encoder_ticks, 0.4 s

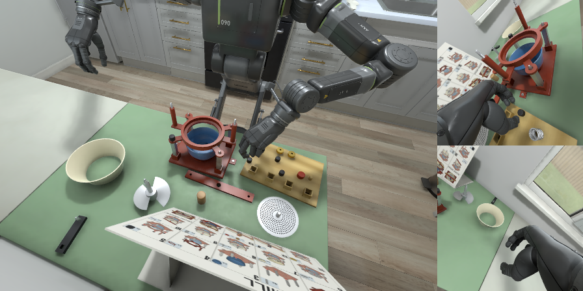R joints 122 89 -111 125 71 -66 41, 412 -373 231, 0 0 -100, 100 -1 0, 34, tips 15 22 124, 24 71 125, 7 71 125, -10 40 66, -22 39 60. L joints 61 58 -73 113 64 -49 10, 449 180 67, 0 0 -100, -71 70 0, 29, tips 15 -25 124, 24 -69 125, 7 -69 125, -10 -40 66, -21 -39 59. Torso joints 271. Base. Camera 866 191 562, -62 -19 -76, -32 95 3
3432,3055,783,3471,2858,1294,2516,34,15,22,124,24,71,125,7,71,125,-10,40,66,-22,39,60,2737,2713,1213,3331,2775,1488,2167,29,15,-25,124,24,-69,125,7,-69,125,-10,-40,66,-21,-39,59,271,0,0,2048

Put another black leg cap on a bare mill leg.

3432,3055,783,3471,2858,1294,2516,34,15,22,124,24,71,125,7,71,125,-10,40,66,-21,39,59,2714,2704,1205,3310,2760,1514,2152,29,15,-24,124,24,-68,125,7,-69,125,-10,-40,66,-21,-39,59,271,0,0,2048
